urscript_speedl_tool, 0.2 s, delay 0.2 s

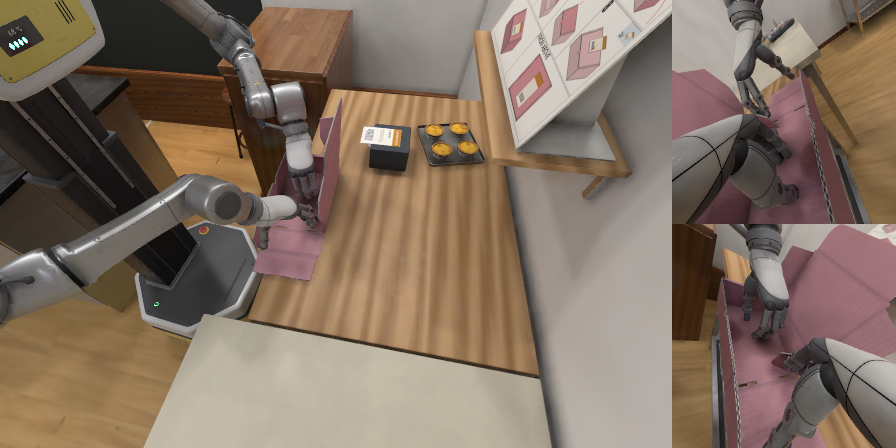R -142 611 423, 0 100 0, 82 0 57, 104, tips 9 -10 133, 25 111 135, 6 112 135, -12 113 132. L -110 639 589, 9 100 0, -17 2 99, 37, tips 14 -24 134, 25 -77 136, 6 -77 135, -11 -78 131. Base. Camera 1478, -2 81 58, 100 3 0

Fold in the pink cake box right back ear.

speedl(in_tool([0.056, 0.066, 0.004, 0.01, 0.01, 0.70]), a=5) # right
rq_move(0) # right
set_thumb([0.000, 0.000, 0.000]) # right
set_index([0.000, 0.000, 0.000]) # right
set_middle([0.000, 0.000, 0.000]) # right
set_ring([0.000, 0.000, 0.000]) # right
speedl(in_tool([0.000, 0.000, 0.000, 0.00, 0.00, 0.00]), a=5) # left
rq_move(154) # left
set_thumb([0.000, 0.000, 0.000]) # left
set_index([-0.003, -0.005, -0.002]) # left
set_middle([0.000, 0.000, 0.000]) # left
set_ring([0.000, 0.000, 0.000]) # left
set_base([0.000, 0.000, 0.00])
